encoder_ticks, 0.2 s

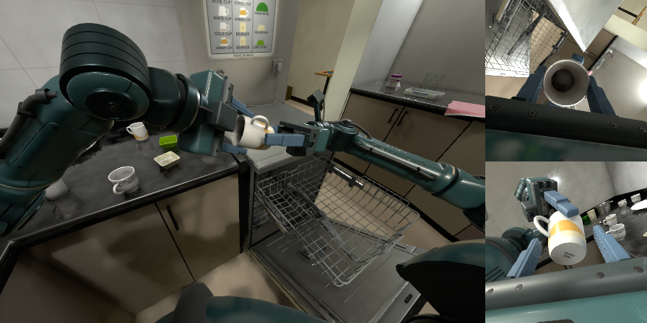R joints 52 68 -49 114 -6 51 109, 390 -128 1074, -5 98 18, 97 9 -24, 81. L joints 83 16 -54 121 65 -80 144, 391 -92 1081, 43 -71 -56, 50 -33 80, 60. Torso joints 283. Base. Head -14 37. Camera 114 -21 1225, 78 -19 -60, -24 -97 0
2639,2817,1494,3347,1983,2631,3292,81,2988,2235,1437,3422,2783,1137,3681,60,283,0,0,2048,1889,2468

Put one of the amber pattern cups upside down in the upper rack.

2652,2797,1484,3362,1968,2597,3306,81,2988,2235,1438,3422,2783,1138,3681,55,283,0,0,2048,1890,2468
